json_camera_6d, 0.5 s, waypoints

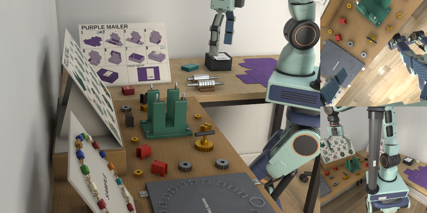R 182 -170 1112, -2 91 41, 42 -36 83, 138. Base. Camera 633, 3 -91 -41
{"arm": {"position": [0.182, -0.170, 1.112], "rotation": [-0.907, -0.191, 0.375, 0.420, -0.359, 0.834], "gripper": 0.138}, "base": [0.000, 0.000, 0.000]}

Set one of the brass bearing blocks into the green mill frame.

{"arm": {"position": [0.182, -0.171, 1.112], "rotation": [-0.907, -0.192, 0.375, 0.420, -0.359, 0.834], "gripper": 0.138}, "base": [0.052, -0.009, 0.000]}
